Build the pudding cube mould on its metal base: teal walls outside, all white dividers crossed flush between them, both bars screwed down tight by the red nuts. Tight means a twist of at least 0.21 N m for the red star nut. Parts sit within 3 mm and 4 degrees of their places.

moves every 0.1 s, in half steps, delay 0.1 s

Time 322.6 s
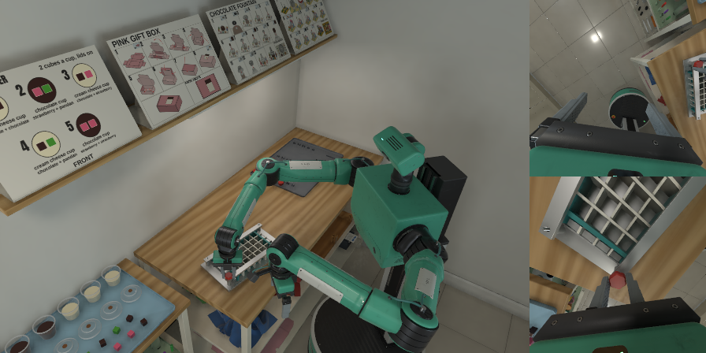C536 R473814512499600500600501495030e511743596 L521754441500600501475500597110e601713395

R502498504500606500500
R502498504500606500500
R502498504500606500500
R502498504500606500500e501492493
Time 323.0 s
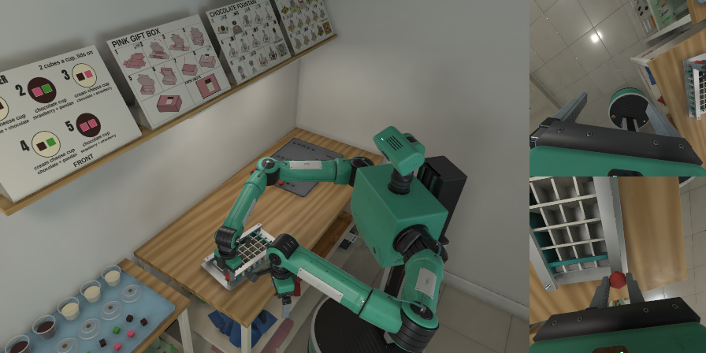C536 R473814512499600500566500425030e511743596 L521754441500600501475500597110e601713395

R503498505500606500500
R503498505500606500500
R502498504500606500500
R503498502500606500500
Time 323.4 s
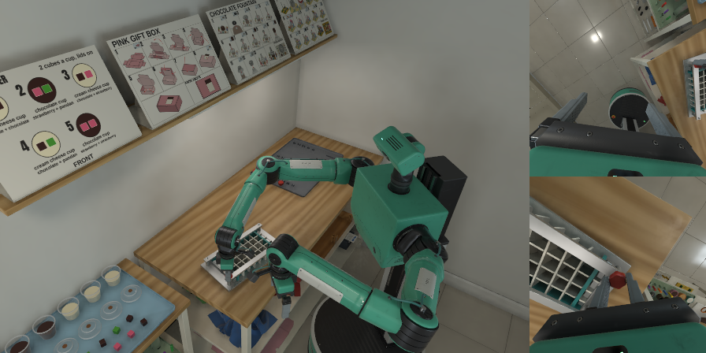C536 R473814512499600500491500400030e511741596 L521754441500600501475500597110e601713395

R503498502498604499500
R503498502498606499500
R503498502500606500500
R502498504500606500500
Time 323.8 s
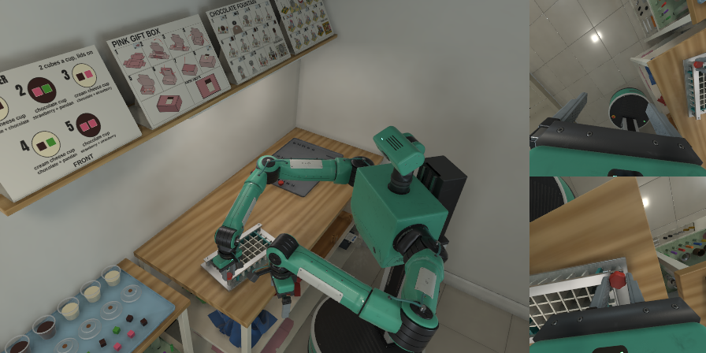C536 R473814512499600500422499438030e511740596 L521754441500600501475500597110e601713395

R502498504500604500500
R502498504500598500500e500490490
R502498504500562500500
hold
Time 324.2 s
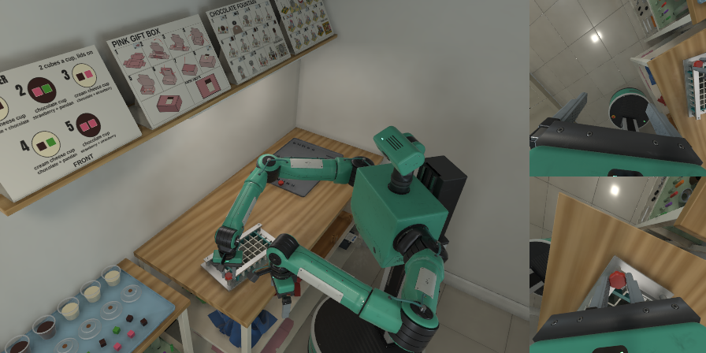C536 R473814512499600500400499506030e512738595 L521754441500600501475500597110e601713395

hold
R500498503500500500500
R500498503500500500510
hold
R503498502
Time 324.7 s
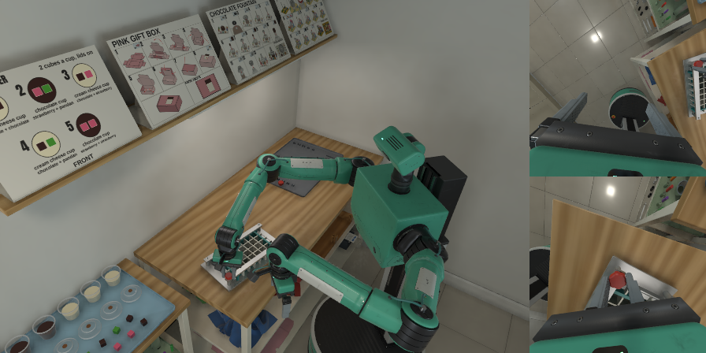C536 R473814512499600500401499510038e512738595 L521754441500600501475500597110e601713395

hold
R502496501500492500500
R502496501500456500500
R502498501500416500500
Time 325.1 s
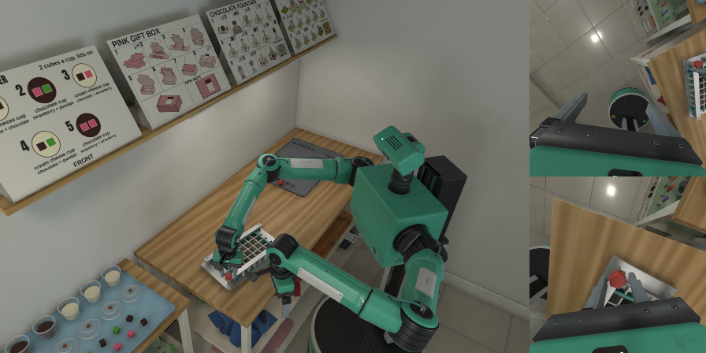C536 R473814512499600500400499508040e512738595 L521754441500600501475500597110e601713395

R502500501500398500500
R503500502500394500500
R502498504500394500500
R500498503500394500500
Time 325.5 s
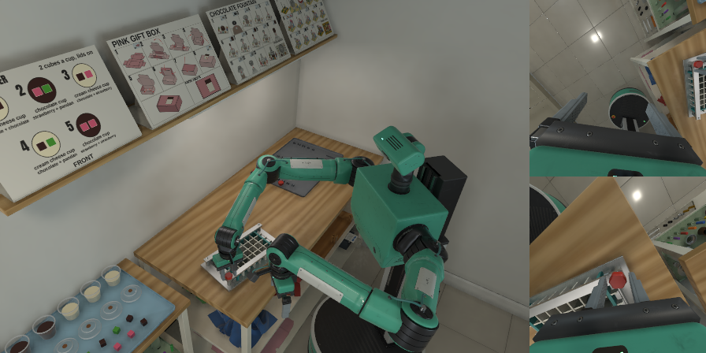C536 R474814512499600500419500441040e511740596 L521754441500600501475500597110e601713395

R502498501500394500500
R502498501500396500500
R502498501500396500500
R502498504500396500500
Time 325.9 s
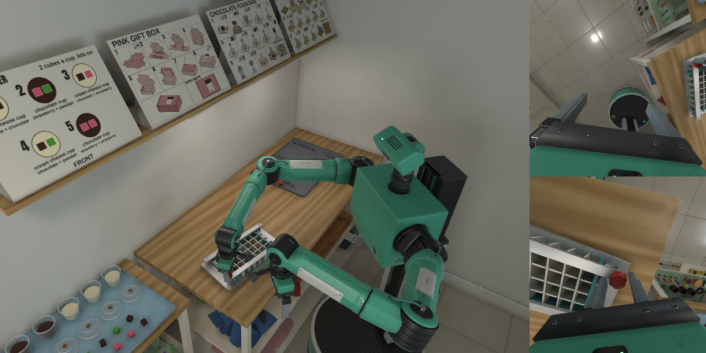C536 R473814512500600500487500401040e511741596 L521754441500600501475500597110e601713395

R502498504500396500500e501500498
R502498501500394500500
R502498501500394500500
R502498501498396499500
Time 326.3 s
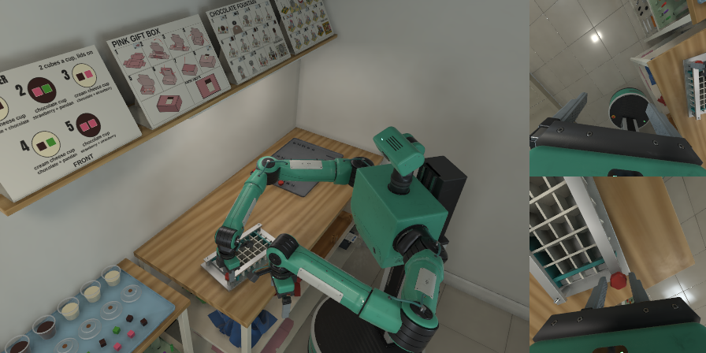C536 R473814512499600501563501422040e511742596 L521754441500600501475500597110e601713395

R503498502498396499500
R502498504500394500500
R502498501500394500500
R502498501500396500500
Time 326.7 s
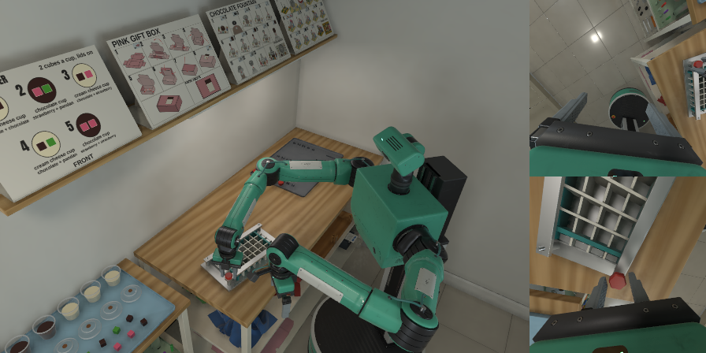C536 R473814512499600501600501491040e511743596 L521754441500600501475500597110e601713395

R502498501500394500500
R500498503500394500500e500502497
R502498501500396500500
R503498502500394500500
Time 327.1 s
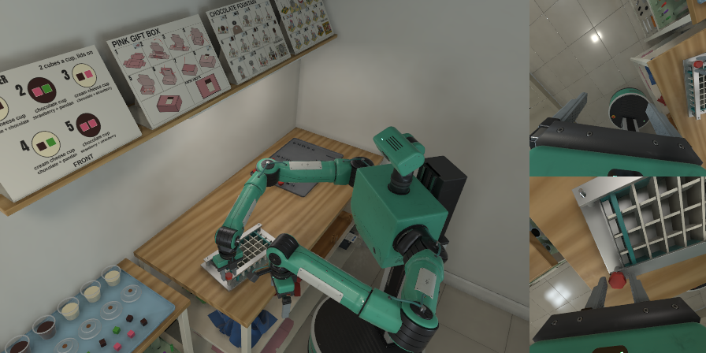C536 R473814512499600501576500566040e511744596 L521754441500600501475500597110e601713395

R503500502498396499500
R500498503498396499500
R500498503500394500500
R502498501502402501500
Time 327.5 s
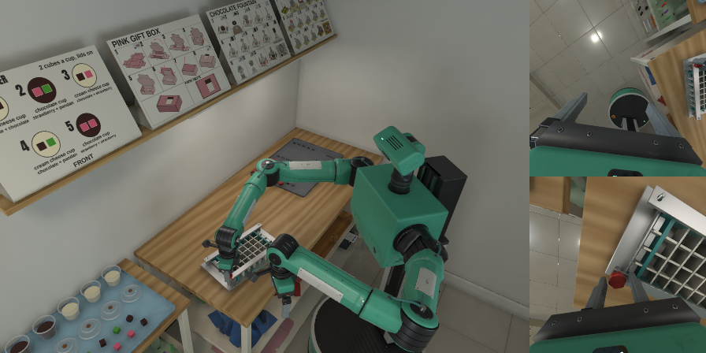C536 R473814512500600500505500600040e511745597 L521754441500600501475500597110e601713395

R502498501500438500500
hold
R503498502500498500500
R503498502
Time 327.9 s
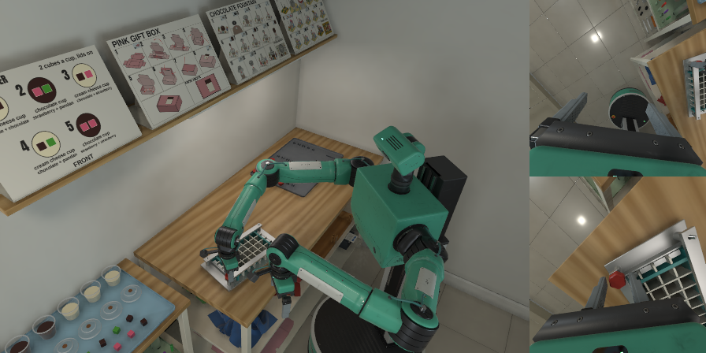C536 R473814512500600500459500591040e511746597 L521754441500600501475500597110e601713395

R502498501500500500460
hold
hold
hold
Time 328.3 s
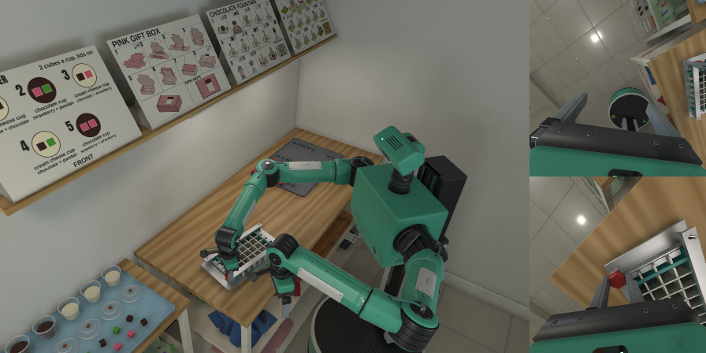C536 R473814512500600500459500591031e511746597 L521754441500600501475500597110e601713395

R500498503499508502500
R500498503499544502500e500494497
R500498503500582500500
R500498503500600500500
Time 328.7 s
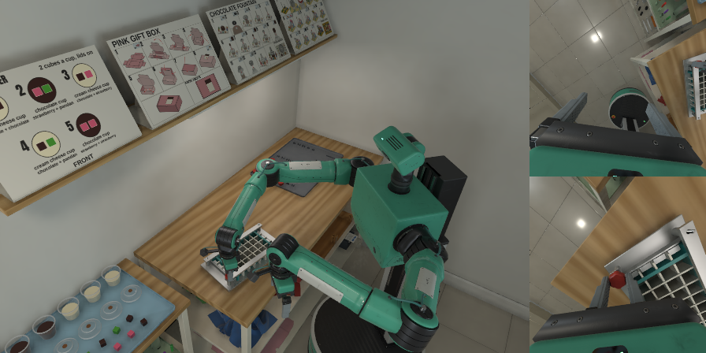C536 R473814512499600500472500596030e511745597 L521754441500600501475500597110e601713395

R500498503500604500500
R500498503500602500500
R502498504500602500500
R502498504500602500500
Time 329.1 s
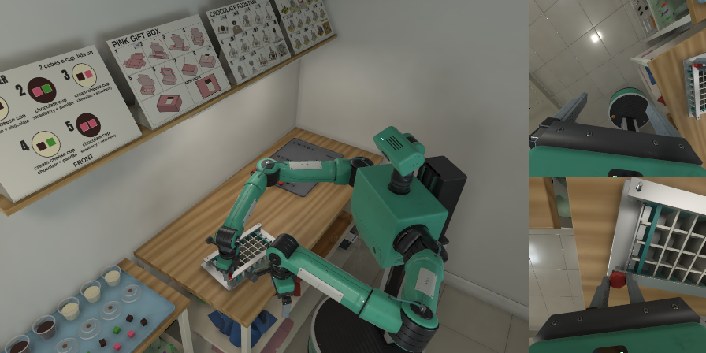C536 R473814512499600500547500588030e511744597 L521754441500600501475499597110e601713395

R502498504500604500500
R502498504500602500500
R502498504500602500500
R502498504500602500500
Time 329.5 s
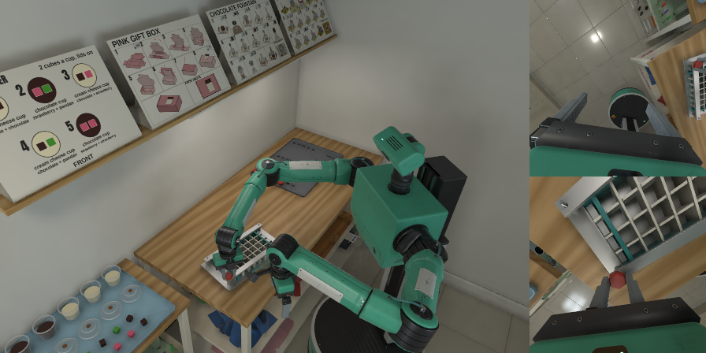C536 R473814512499600500596501529030e511744597 L521754441500600501475500597110e601713395

R502498504500602500500e501494493
R502498504500602500500
R502498504500602500500
R503498505500602500500
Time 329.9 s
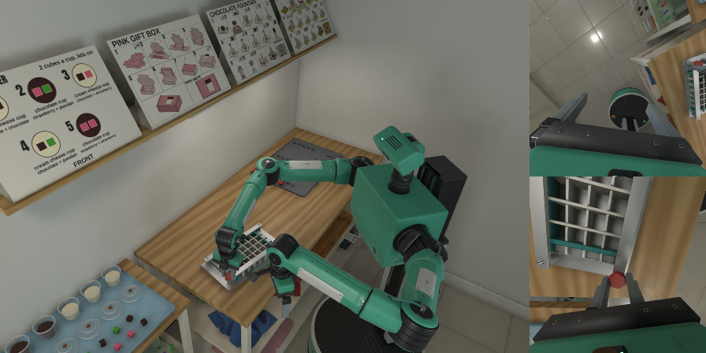C536 R473814512499600500588501453030e511743596 L521754441500600501475500597110e601713395

R503498505500602500500
R503498505500604500500
R503498505498602499500
R505498504498602499500
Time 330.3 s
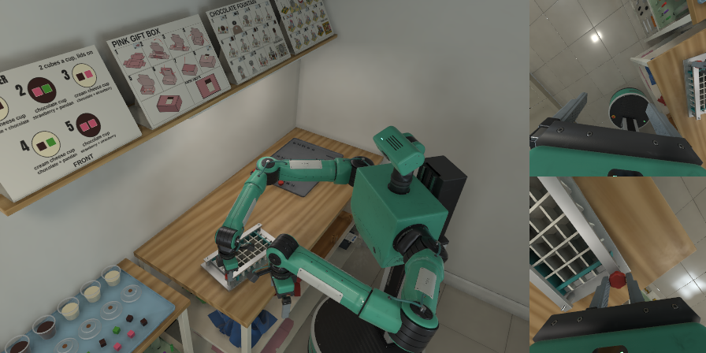C536 R473814512499600500530500405030e511742596 L521754441500600501475500597110e601713395

R503498502501602498500e502492488
R503498502501602498500
R502498504500596500500
R502498504500560500500
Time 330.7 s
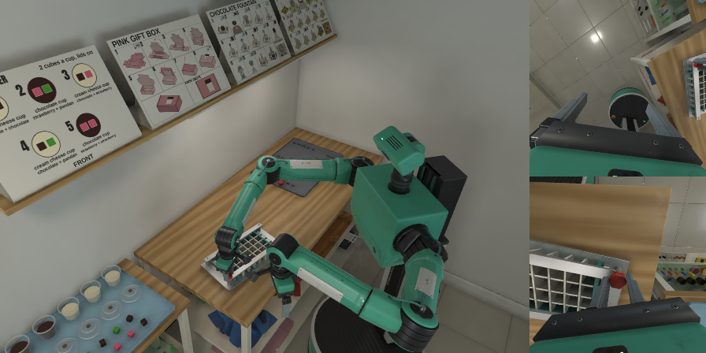C536 R473814512499600500454500411031e511740596 L521754441500600501475500597110e601713395

hold
hold
R502498504500502500500
hold
R502498504500506500500
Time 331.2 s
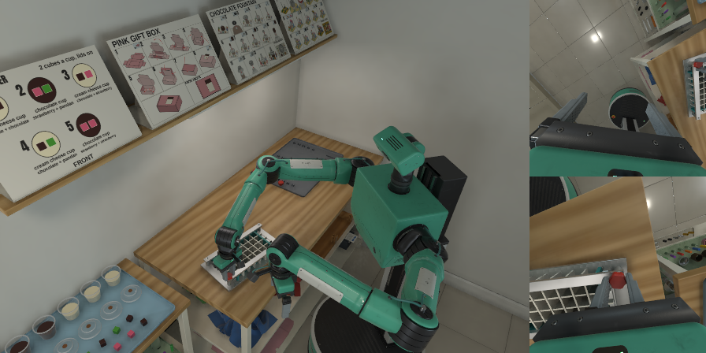C536 R473814512499600500433500426030e511740596 L521754441500600501475500597110e601713395

R502498504500530500500
R502498504500550500500
R502498504500538500500
hold
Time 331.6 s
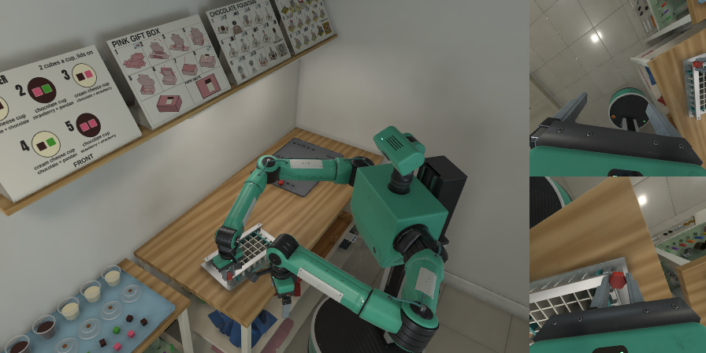C536 R473814512499600500420499440030e511740596 L521754441500600501475500597110e601713395

hold
R503498502500528500500
R503498502500548500500
R503498502500534500500
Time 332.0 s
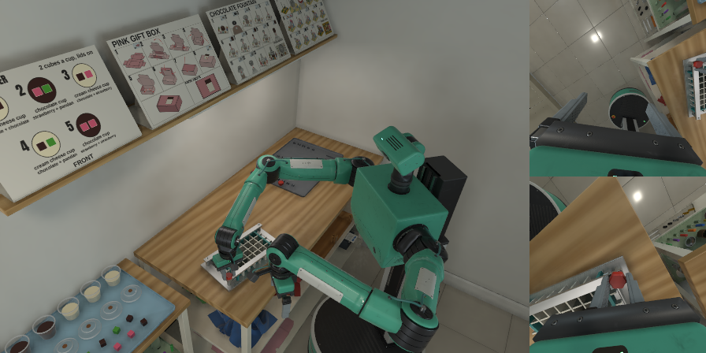C536 R473814512499600500412499452031e511739596 L521754441500600501475500597110e601713395

hold
hold
R502498504500500500510
hold
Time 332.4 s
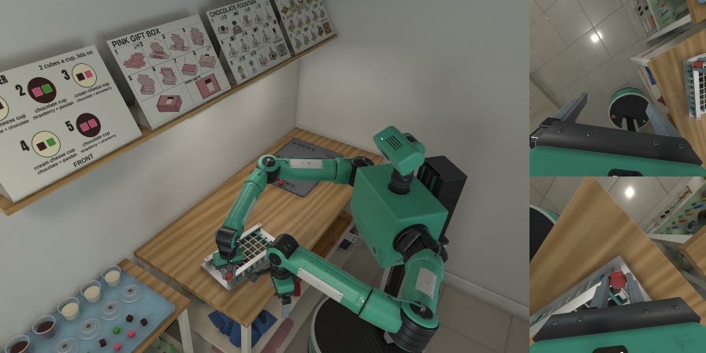C536 R473814512499600500406499465030e511739596 L521754441500600501475500597110e601713395

hold
hold
R502494501
R505474509500498500500
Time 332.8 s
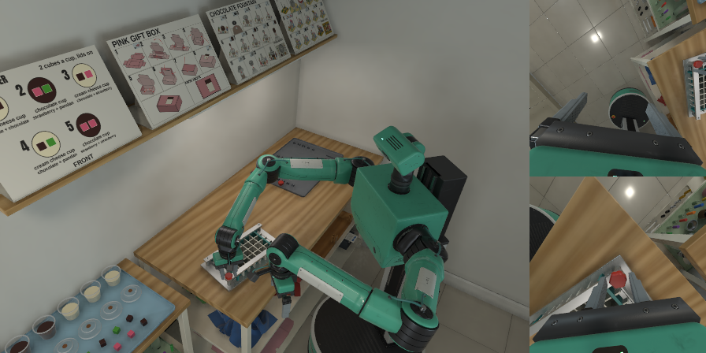C536 R473814512499600500406499465041e512739596 L521754441500600501475500597110e601713395

R510454523500492500500
R519458556498482499500
R533474587498470499495
R536490605498466499500
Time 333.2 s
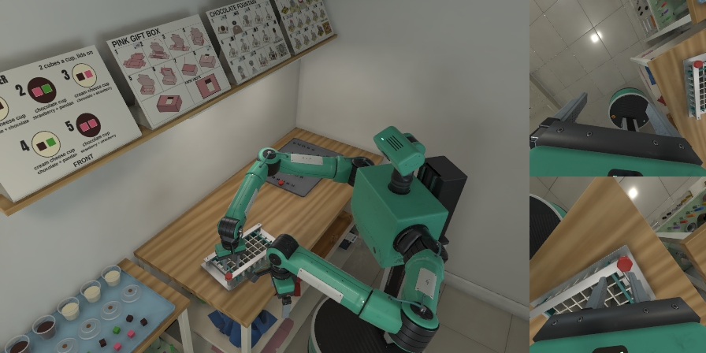C536 R476807520499600500410499456041e512735603 L521754441500600501475499597110e601713395

R536496608501464498500
R537500604501464498500
R539500602500464497500e530494598
R537500604498464499500
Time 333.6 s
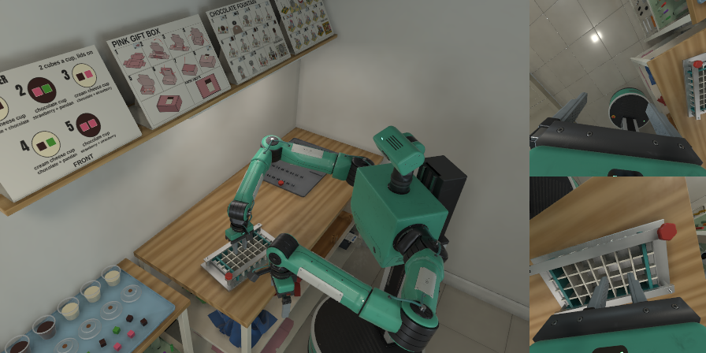C536 R484806543499600500425499434036e515733627 L521754441500600501475500597110e601713395

R537498604500466500500
R536498605501466498500
R537498604501464498500
R537500601500464500500
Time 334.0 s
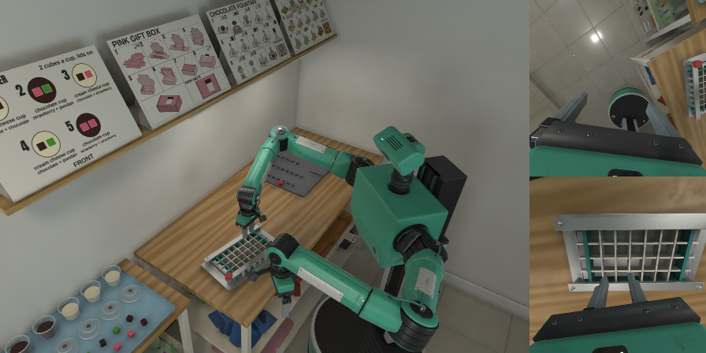C536 R491806567500600499446499416036e525733649 L521754442500600501475500597110e601713395

R537500601500466500500
R537498604501466498500e567504579
R537498604501466498500
R537498604500464500500
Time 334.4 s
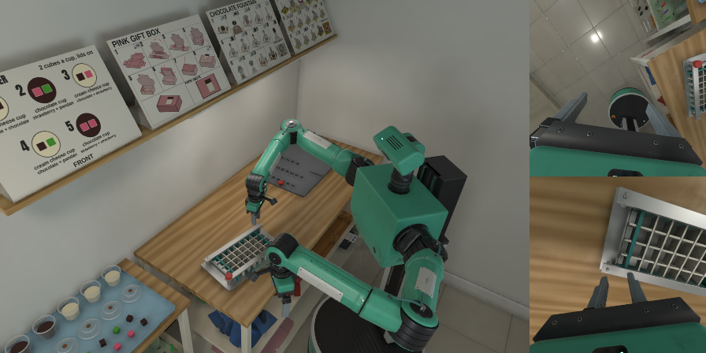C536 R499806589500600500470500405036e539735669 L521754442500600501475500597110e600713395

R537500601500464500500
R536498600501466498500
R537498601501466498500
R537498601500464500500
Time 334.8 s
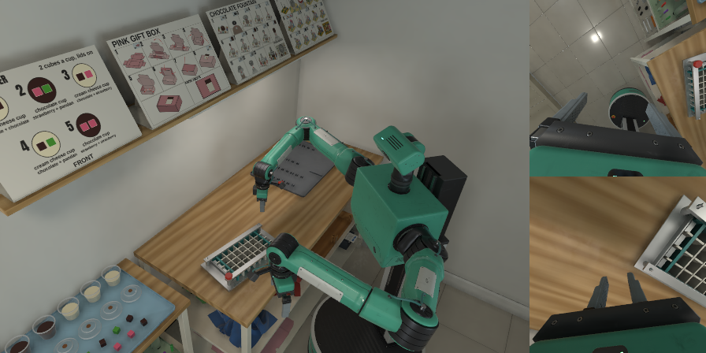C536 R506806612500600500496500400036e558739685 L521754442500600501475500597110e600713395

R536498603500464500500
R536498600500464500500
R537500601500464500500
R536500600500466500500
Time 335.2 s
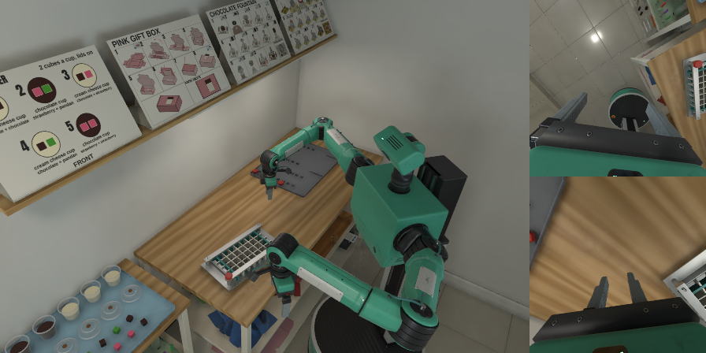C536 R514806635500600500524500403036e581745696 L521754442500600501475500597110e600713395

R536498600500466500500e590528515
R534498601502464501500e588530511
R534498601502464501500e580528505
R537504601500466500500
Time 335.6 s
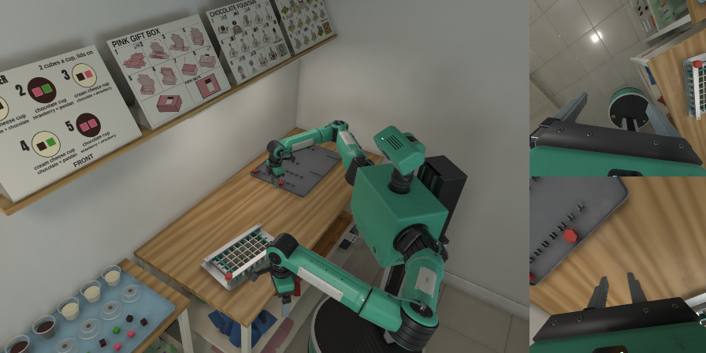C536 R521806658500600500548500412036e602751700 L521754442500600500475500597110e600713395

R535510597500466500500
R531518589502468501500
R527522575502472501500e544508496
R521526557502478501500e531510496
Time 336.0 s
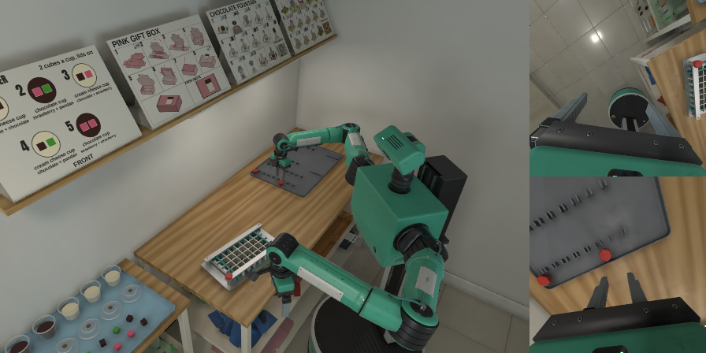C536 R528810679500600500568500427036e618754700 L521754442500600500475500597110e600713395

R514528540502486501500
R508520522502492501500
R505512509
hold
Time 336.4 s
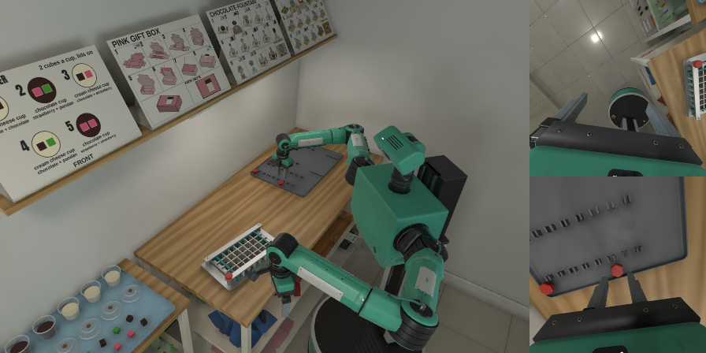C536 R530815687500600501575501434036e623756699 L521754442500600500475500597110e600713395

hold
hold
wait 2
R501498496
R502498494
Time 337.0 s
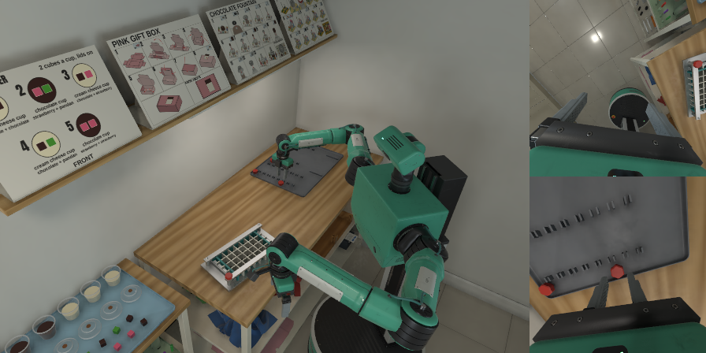C536 R530815687500600501575501434036e623755699 L521754442500600500475500597110e600713395

hold
hold
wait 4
R502512501
R499528502500498500500
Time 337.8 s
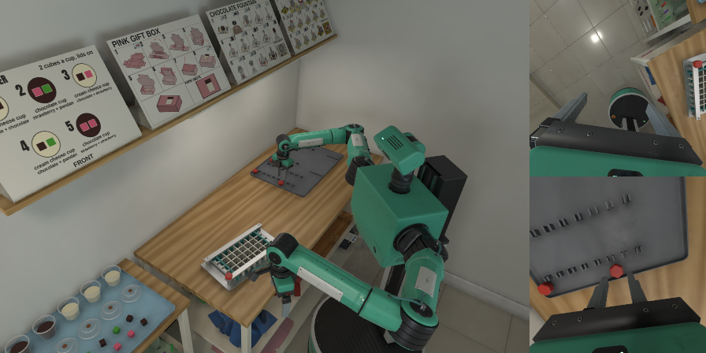C536 R530816686500600501575501434036e623755699 L521754442500600500475500597110e600713395

R499536502
R502534501e490506500
R504526501
R503518500
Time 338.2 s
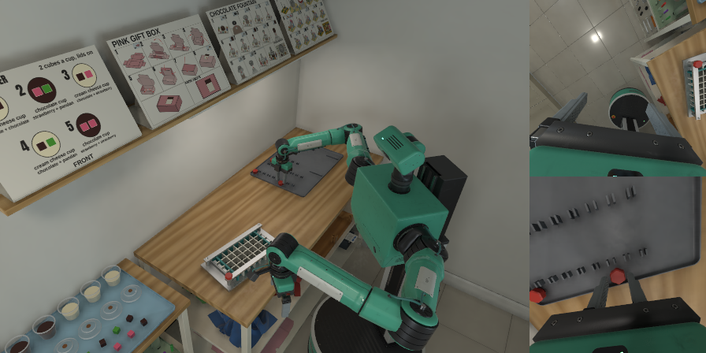C536 R530823687500600501576500435036e621755699 L521754442500600500475500597110e600713395

R503510500
hold
hold
R501496498500500500465
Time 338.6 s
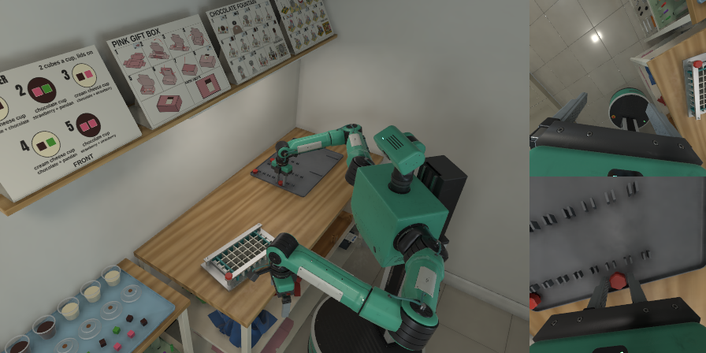C536 R530826687500600501576501435036e621755699 L521754442500600500475500597110e600713395

hold
hold
hold
R501494498
R501470498
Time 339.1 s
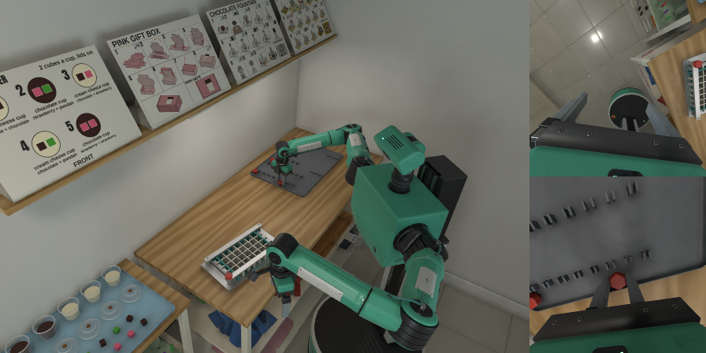C536 R530826687500600501576501435030e621755699 L521754442500600500475500597110e600713395

R501444496
R496422486500498500500e494500501
R487412472501494498500e480502502
R471424446501488498500
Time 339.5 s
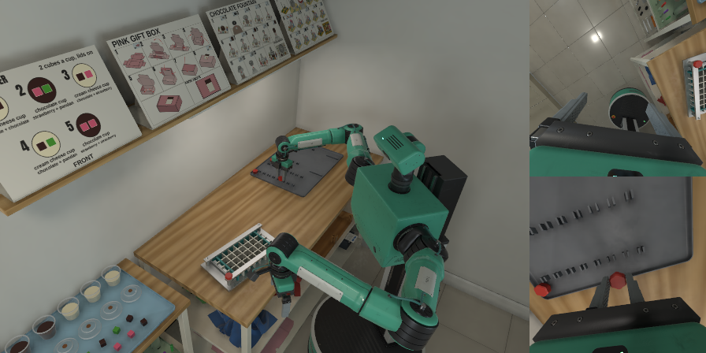C536 R529815686500600501576501435030e622755699 L521754442500600500475500597110e600713395

R460442428500486500500
R455460415500484500500
R453472409500482500500
R453482409500482500500
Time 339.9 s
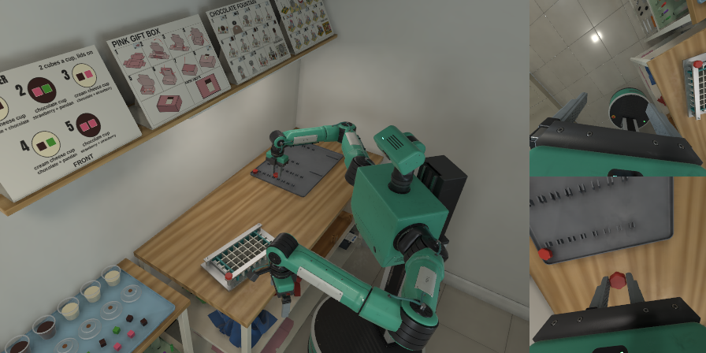C536 R521802671500600501582501443030e610752700 L521754442501600500475500597110e600713395

R451488407499484502500
R451492407499484502500
R451496407500484500500
R451496407500482500500
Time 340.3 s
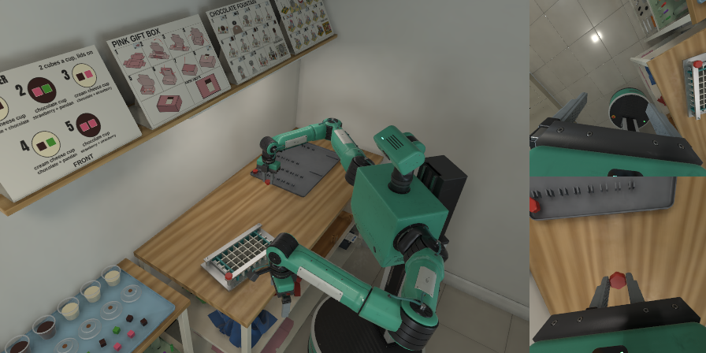C536 R510800651500600501589501454030e590747698 L521754442500600500475500597110e600713395

R451496407499482502500
R453498409499484502500
R453498409499484502500e405472455 Le499500502
R451498407500482500500
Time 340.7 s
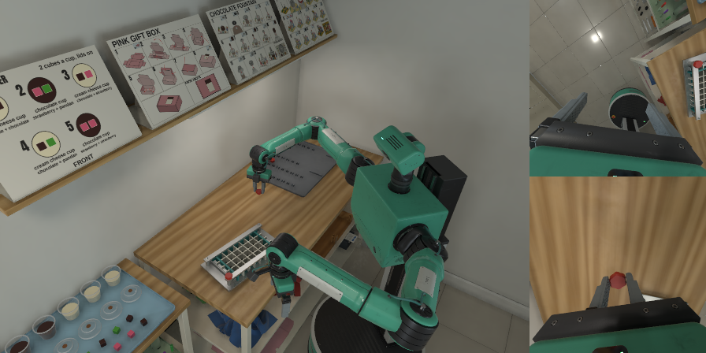C536 R499800630500600501594501466030e570742691 L521754442500600500475500597110e600713395

R451496407500482500500
R451498407499484502500
R450496409499484502500
R450496409499482502500
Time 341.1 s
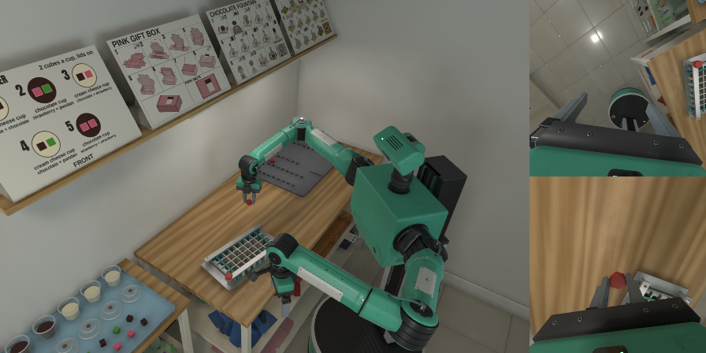C536 R488800610500600501598500479030e550737679 L520754442500600500475500597110e600713395

R451498410499482502500
R450498409499482502500e428486417
R451498407499482502500
R451496407500484503500
